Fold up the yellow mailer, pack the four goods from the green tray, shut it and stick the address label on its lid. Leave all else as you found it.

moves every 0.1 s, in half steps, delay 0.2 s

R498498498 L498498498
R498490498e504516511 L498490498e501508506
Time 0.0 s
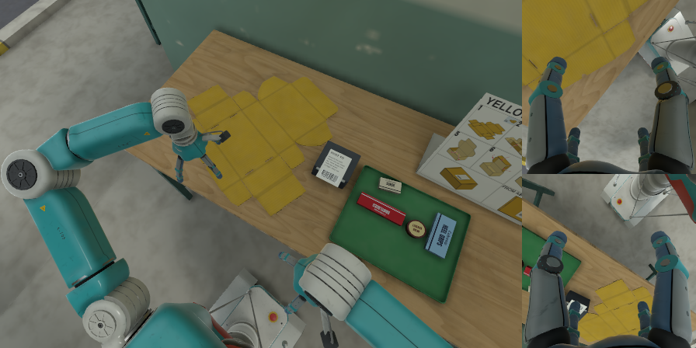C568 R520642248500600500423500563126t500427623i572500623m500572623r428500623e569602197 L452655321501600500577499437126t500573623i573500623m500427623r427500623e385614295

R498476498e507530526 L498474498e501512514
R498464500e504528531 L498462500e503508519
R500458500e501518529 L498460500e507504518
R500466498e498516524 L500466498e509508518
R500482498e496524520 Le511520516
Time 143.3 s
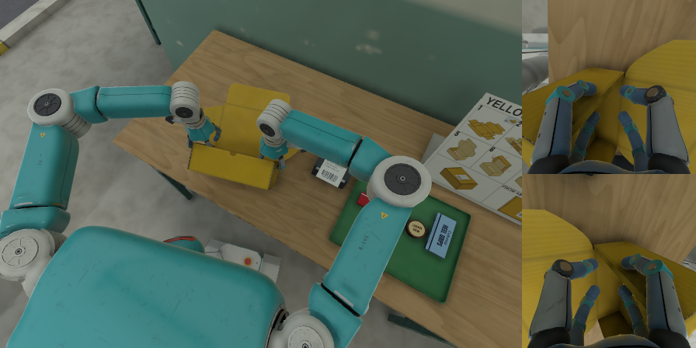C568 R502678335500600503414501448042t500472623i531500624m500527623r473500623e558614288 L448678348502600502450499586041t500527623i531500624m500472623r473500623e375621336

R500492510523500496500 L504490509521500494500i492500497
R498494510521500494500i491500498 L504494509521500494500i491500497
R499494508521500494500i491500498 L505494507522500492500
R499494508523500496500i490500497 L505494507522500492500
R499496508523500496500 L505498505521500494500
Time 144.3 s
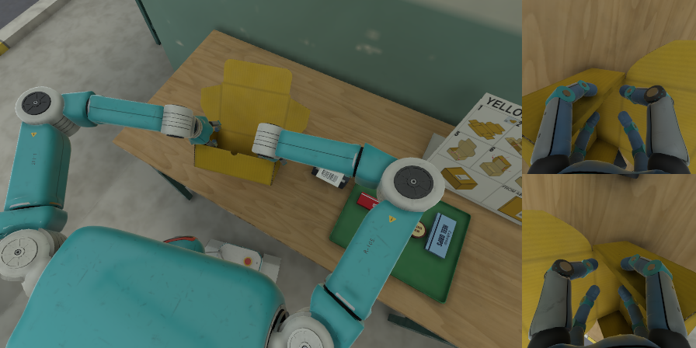C568 R504675341510591541416530454042t500472623i529500623m500527623r473500623e561611286 L450676354511591540448471580041t500527623i529500623m500472623r473500623e371618335

R496504509523500496500 L507506507521500494500
R496506509521500496500i490500497 L505506505521500494500
R495504505513500496500 L506502503513500494500
L504498499
hold
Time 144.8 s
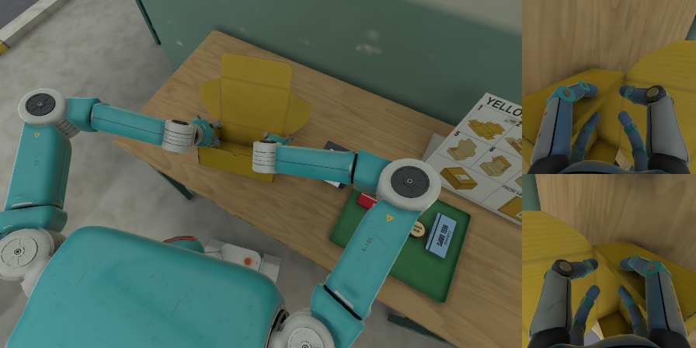C568 R505677344514580558418543462042t500472623i528500623m500527623r473500623e561613286 L451678358516580558446458573041t500527623i528500623m500472623r473500623e371620335

Ri489500497 Li490500497
R494496497 L503498494
R493504493500500502500 L502504490
R492510486 L501510486498500500500
R491514484497500504500 L501514484496500501500
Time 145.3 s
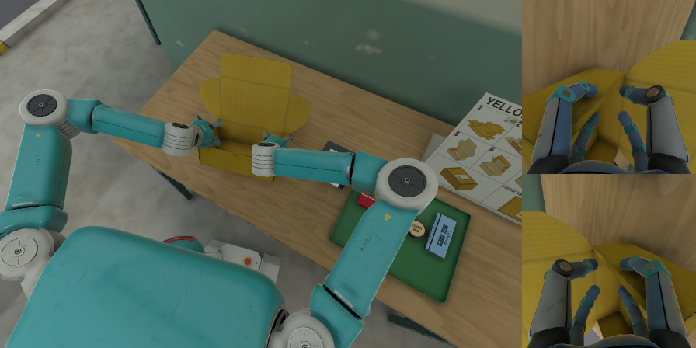C568 R505678344515579560418544463042t500472623i528500623m500527623r473500623e561613286 L451678358517579559445458572041t500527623i528500623m500472623r473500623e371621335

R491514484495500503500 L501516482494502501500i490500498
R489514484493498503500 L501516482494502499500i491500498
R489512484491498504500 L499514482492500501500
R489512484489500504500 L501514482489500502500
R491514484489500504500 L503516482488500500500i492500498
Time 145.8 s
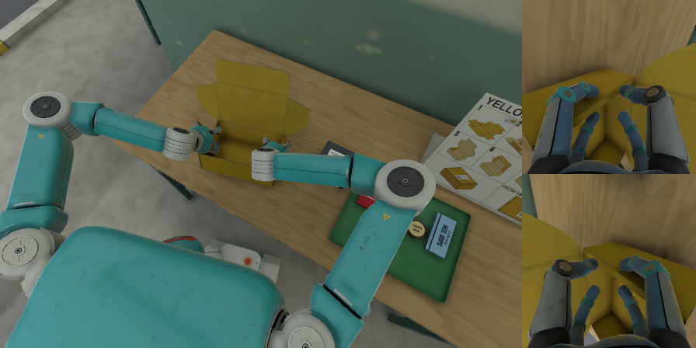C568 R504682341514581557418542461042t500472623i527500623m500527623r473500623e561616287 L450683355516581556446459574041t500527623i527500623m500472623r473500623e371623335

R489514484489500504500 L501516482488500500500
R488514486491500504500i491500497 L501516484487500502500
R490514486491500504500 L503516484489502502500i492500498
R492514488491500504500 L503516486492500501500i492500498
R491508492 L502510490494500499500
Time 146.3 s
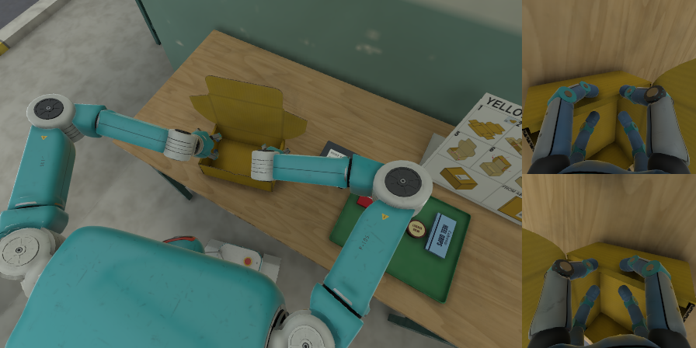C568 R503687337513587548417536457042t500472623i527500623m500527623r473500623e561618287 L448688351513587547447466577041t500527623i527500623m500472623r473500623e371625335

R491502496497498504500 Li495500498
L505502493i496500499
Ri492500498 Li497500499
Rt500496500i497500499m500505500r495500500 Lt500504500i501500500m500497500r496500500
R494500497t500490499i503500499m500509500r491500500 L503500494i502500500
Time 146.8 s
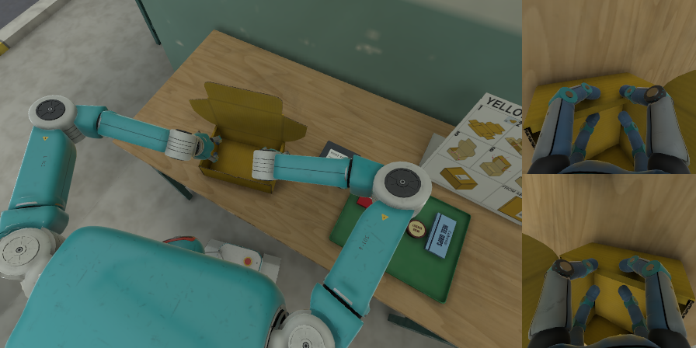C568 R503689335511589544417533455042t500472623i527500622m500527623r473500623e561618287 L448690350512589544447468579041t500527623i524500622m500472623r473500623e371626335

R499500496t500489500i505500500r491500500e498494500 L499500496t500503500i503500501r497500500
R503498494t500494500i506500500m500506500e500494498 L494498497i503500501
R507496495t500499500i506500500 L492498499i503500501
R509496496i506500501 L490496500i503500500
R509496496 L492496501
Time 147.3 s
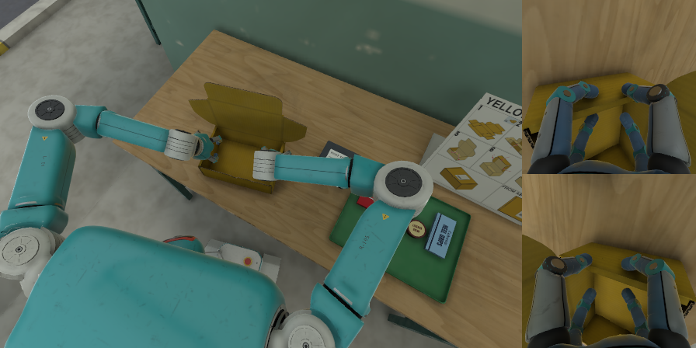C568 R503689335510589544416532455060t500462623i531500622m500535623r464500623e561617287 L448690350513589543447469579048t500531623i527500623m500470623r469500623e370626335

L494496501i502500500
R503494496 L496494499
R500484498 L498484498
R500474498 L500472498
R500470498494502501500 L500468498493500503500
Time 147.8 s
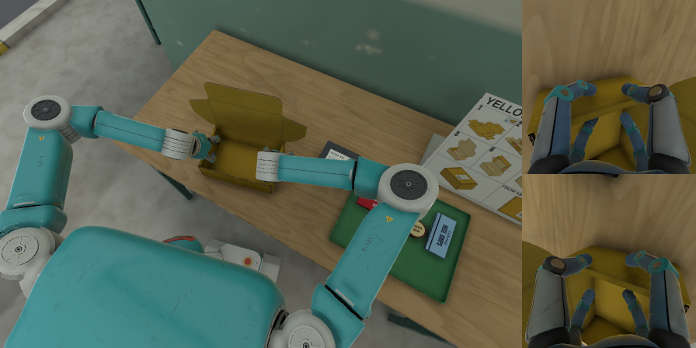C568 R505689334510589544416532455060t500463623i536500623m500537623r463500623e563617285 L446690350513589543447469579048t500531623i530500623m500470623r469500623e368626335

R500470498487502502500 L500470500487500506500
R500476500477502506500 L500474502479500506500
R500482498470502509500 L498478500470500509500
R498482498466502508500 L498480500466502510500
R498482498464500508500 L502480500466502510500
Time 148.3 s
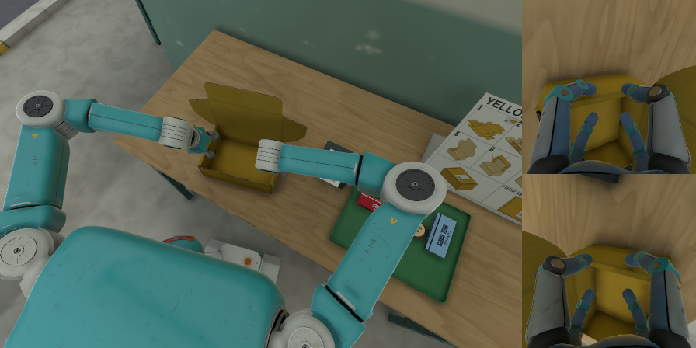C568 R505682334509593535415525454060t500463623i536500623m500537623r463500623e563613285 L446683350510593535448475582048t500531623i531500623m500470623r469500623e369621335

R498484498464500510500 L500480500466500510500
R498486498468502508500 L500482498468500508500
R498490498481502505500 L500488498480502507500
hold
L500496498500500500500
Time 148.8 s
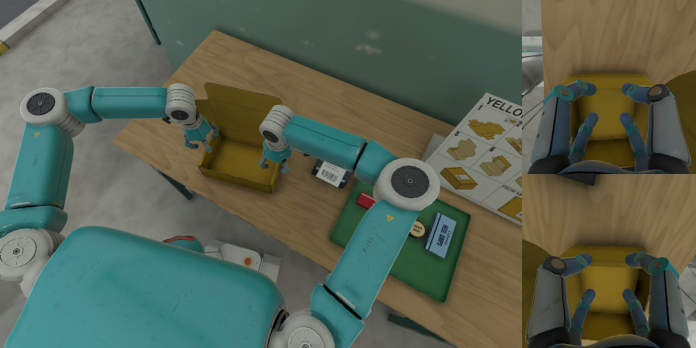C568 R505679333501600503413502450060t500463623i536500623m500537623r463500623e560613287 L446679349501600503450498587048t500531623i531500623m500470623r469500623e373620335

R500496498500500500500
hold
R507496497500502500500t500496500i505500500m500505500r496500500 L492496499500500498500t500496500i496500500m500504500r504500500
R543492488500512500500t500487500i513500500m500513500r487500500 L462484499502500488500t500497499i496500499m500504499r504500499
R579486478500522500500t500479500i521500500m500521500r479500500e555484453 L426472503506502477500t500492497i488500496m500513496r512500496e389488475
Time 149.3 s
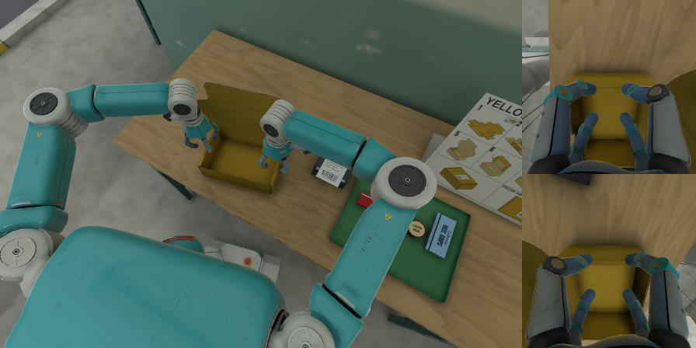C568 R505678333500600500413500451060t500463623i536500623m500537623r463500623e560614287 L446678349500600500451500587048t500531623i531500623m500470623r469500623e374620335

R597484471500524500500i518500500m500518500 L412466504507504471500t500499500i498500500m500502500r502500500
R597486469500522500500 L416466503505502470500t500494498i491500497m500509497r509500497
R598494467500516500500 L449480503503502482500t500502502i504500502m500496502r496500502
R596498463500510500500r498500500 L482492501t500498500i496500499m500504499r504500499
R597502459500506500500e551494424 Lt500503502i505500502m500494502r495500502
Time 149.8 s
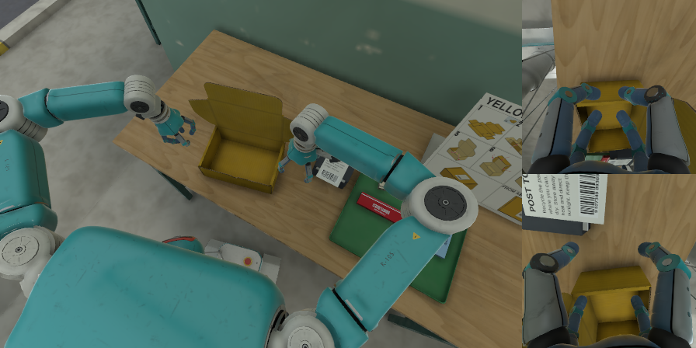C568 R524676327500600500406500466101t500443623i557500624m500557624r444500623e573611275 L429672350520598504453506588035t500525622i523500621m500477622r477500621e348618328

R595504457e542490424
R593504456500502498500
R594506454
R596506455
R595506457500502500500
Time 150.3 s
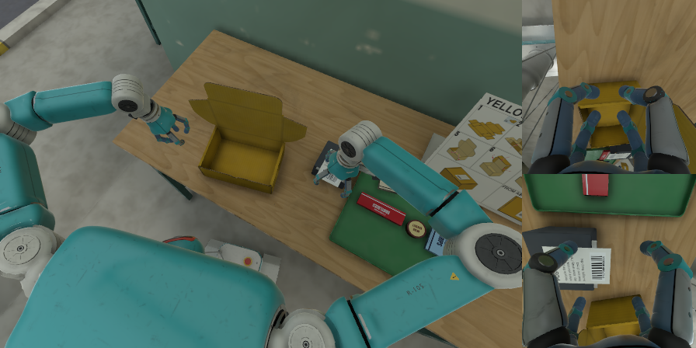C568 R551677316500600500404500472103t500442623i558500623m500558623r441500623e586610254 L427671351523597504454507588039t500526623i526500622m500474623r475500623e345618326

R593504458
R593504456 L500498498
R594506454
R593506456500502500500
R593506456
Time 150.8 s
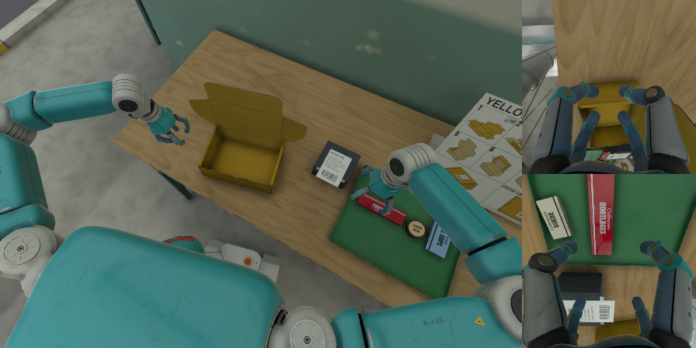C568 R577679304500600500404500473103t500442623i558500623m500558623r441500623e592610235 L427671351523597504454507588040t500526623i526500623m500473623r474500623e345618326

R593506456500502498500
R593506456
R593504456e498494475
R595504457500502500500e498494479
R593504456
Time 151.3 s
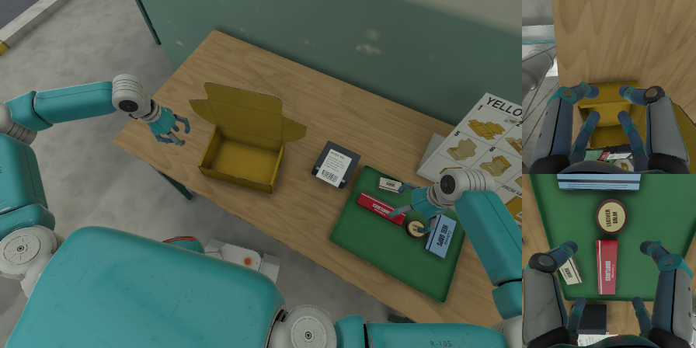C568 R603682292500600500403500474103t500442623i558500623m500558623r441500623e593610223 L427671351523597504454507588040t500526623i526500623m500473623r474500623e345618326

R594508454500502498500
R587506459
R553502475
R518498491
hold
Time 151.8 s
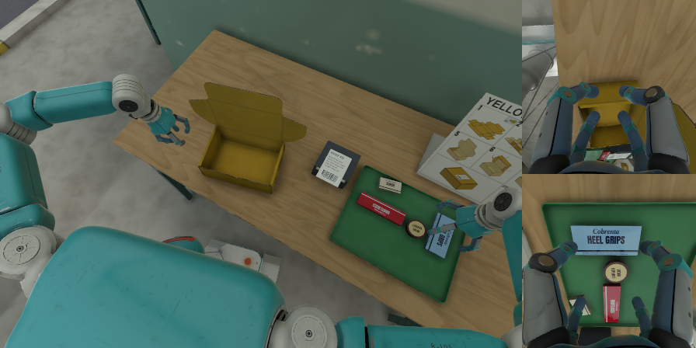C568 R628684281500600500403500475103t500442623i558500623m500558623r441500623e593610220 L427671351523597505454507588040t500526623i526500623m500473623r474500623e345618326

hold
R499530492500502500500
R501564486
R500574488
R499568494
